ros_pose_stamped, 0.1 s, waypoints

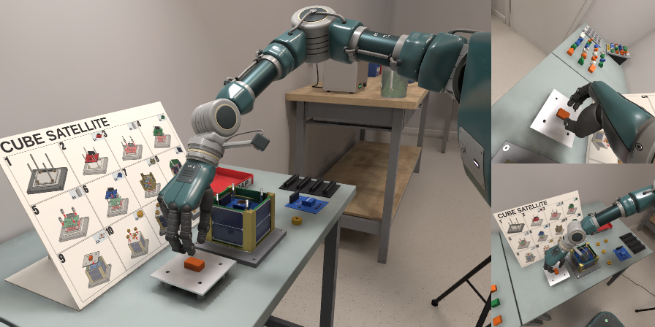R 524 58 78, 0 1 -100, 22 98 1, 25, tips 16 27 124, 23 66 125, 7 67 125, -10 42 56, -22 41 51. Base. Camera 269 620 420, 26 -91 -31, -96 -27 -1
pose: {position: {x: 0.5237, y: 0.0576, z: 0.0778}, orientation: {x: -0.112, y: -0.994, z: -0.006, w: 0.003}}
gripper: {position: 0.0248}
thumb: {thumb_x: 0.0157, thumb_y: 0.0268, thumb_z: 0.1236}
index: {index_x: 0.0235, index_y: 0.0662, index_z: 0.1252}
middle: {middle_x: 0.0066, middle_y: 0.0670, middle_z: 0.1250}
ring: {ring_x: -0.0101, ring_y: 0.0419, ring_z: 0.0563}
little: {little_x: -0.0219, little_y: 0.0411, little_z: 0.0512}
base: {forward: 0.0000, left: 0.0000, turn_left: 0.000}

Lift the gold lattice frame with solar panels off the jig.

pose: {position: {x: 0.5214, y: 0.0511, z: 0.1092}, orientation: {x: -0.111, y: -0.994, z: -0.005, w: 0.003}}
gripper: {position: 0.0260}
thumb: {thumb_x: 0.0147, thumb_y: 0.0258, thumb_z: 0.1246}
index: {index_x: 0.0234, index_y: 0.0665, index_z: 0.1252}
middle: {middle_x: 0.0065, middle_y: 0.0666, middle_z: 0.1250}
ring: {ring_x: -0.0101, ring_y: 0.0406, ring_z: 0.0618}
little: {little_x: -0.0208, little_y: 0.0394, little_z: 0.0557}
base: {forward: -0.0005, left: 0.0004, turn_left: 0.000}
